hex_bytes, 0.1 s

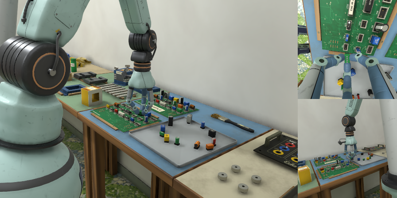R -16 346 911, 0 100 0, 95 0 30, 11, tips 0 -15 146, 12 6 146, -11 6 145. Base. Camera 411, 1 31 95, 100 -3 0

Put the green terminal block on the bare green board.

81F7D5860808801876FFF800800800800800800800800800800800800
